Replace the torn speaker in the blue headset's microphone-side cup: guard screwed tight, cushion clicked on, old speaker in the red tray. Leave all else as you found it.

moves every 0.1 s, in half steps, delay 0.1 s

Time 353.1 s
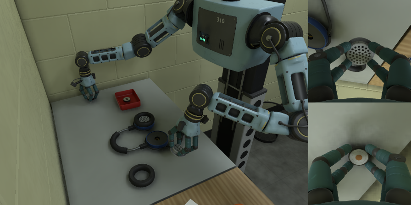C535 R409672519500600500422500563021t519480631i519517631m481517631r481480631e484606533 L522656402471595491555509417028t519522630i519478631m481478631r481523631e609614381

R502494501i500496498 Li506525490m506525490r506474489
R502486501 Li506525490m506525490r506474489
R502476501r500505498 Li506525490m506525490r506474489
R502464499 Li506525490m506525490r506474489
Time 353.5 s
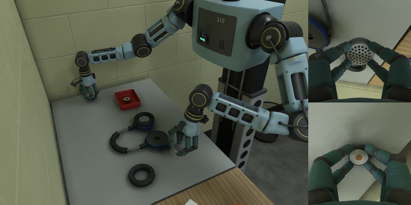C535 R409671519500600500422500563020t519481631i519517630m481516631r481480631e484606533 L522656402471595491555509417028t519522630i519478631m481478631r481523631e609614381

R502444499 Li506525490m506525490r506474489
R510430493499500502500 Li506525490m506525490r506474489
R531432472493500511500 Li506525490m506525490r506474489
R558450449488500516500i500495499m500493498r500506498 Li506525490m506525490r506474489
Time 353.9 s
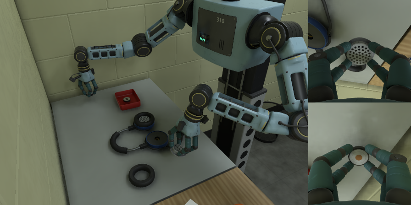C535 R409663519499600500422499563020t519481631i519517630m481516631r481480631e485606535 L522656402471595491555509417028t519522630i519478631m481478631r481523631e609614381

R581470430485500521500t499504498i500494498m500492497r500507498e579566535 Li506525490m506525490r506474489
R596486417484500524500e590566528 Li506525490m506525490r506474489
R603496411483500522500 Li506525490m506525490r506474489
R602500409485500521500r500507498 Li506525490m506525490r506474489
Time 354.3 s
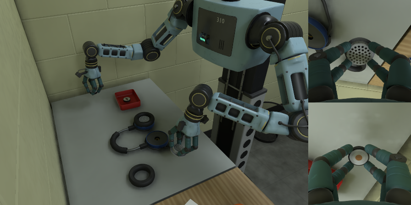C535 R422657507486599492423494563020t519481630i519516630m481516631r481481631e501619542 L522656402471595491555509417028t519522630i519478631m481478631r481523631e609614381

R602502407487500519500 Li506525490m506525490r506474489
R602502407488500516500 Li506525489m506525489r506474488
R600500408489500512500 Li506525489m506525489r506474488
R597500411490500509500 Li506525490m506525490r506474489
